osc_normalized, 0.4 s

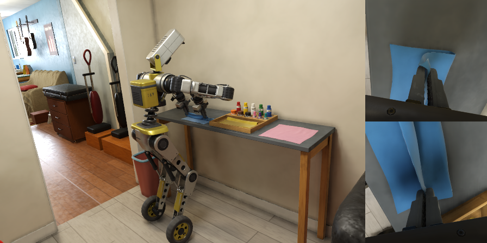R 342 -100 44, 37 3 -93, 93 7 37, 3. L 323 84 44, 38 3 -93, 92 7 38, 7. Base. Camera -882 -1576 598, 55 79 -29, 80 -59 -9

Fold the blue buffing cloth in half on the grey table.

[-0.038, 0.001, -0.098, -0.001, -0.019, -0.001, 0.99, -0.038, -0.002, -0.100, -0.003, -0.025, -0.001, 0.87, 0.000, 0.000, 0.000]
